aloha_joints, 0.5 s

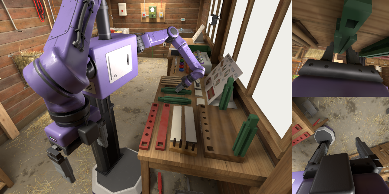R joints 158 -13 -49 115 48 -73 -38, 366 -459 328, 0 0 -100, 0 -100 0, 94. L joints 113 66 21 87 92 100 -14, 303 461 42, -64 -19 -74, 29 -96 0, 39. Torso joints 834. Base. Camera 604 -593 638, -41 74 -53, 88 48 -2
[1.973, 1.148, 0.360, 1.521, 1.613, 1.743, -0.236, 0.42, 2.764, -0.227, -0.847, 2.013, 0.844, -1.276, -0.671, 1.00, 0.834, 0.000, 0.000, 0.000]

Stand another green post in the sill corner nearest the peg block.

[2.276, 1.224, 0.224, 1.629, 1.484, 1.929, -0.266, 0.31, 2.763, -0.227, -0.846, 2.012, 0.844, -1.277, -0.670, 1.00, 0.834, 0.000, 0.000, 0.000]
